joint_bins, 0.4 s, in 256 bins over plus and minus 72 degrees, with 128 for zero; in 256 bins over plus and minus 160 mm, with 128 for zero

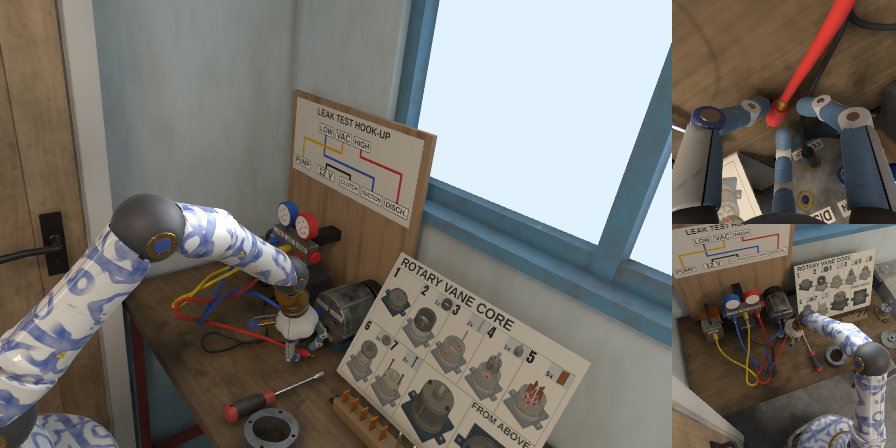R joints 22 35 17 96 -1 32 -31, 627 -56 824, 34 11 -94, 87 35 35, 32, tips 0 -24 147, 20 12 146, -21 12 147. Torso joints 419. Base. Camera -35 -638 1536, 72 56 -41, 65 -75 10

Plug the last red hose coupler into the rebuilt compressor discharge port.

130 128 131 129 125 128 119 31 128 134 128 121 125 128 132 126 128 128 128 128 128
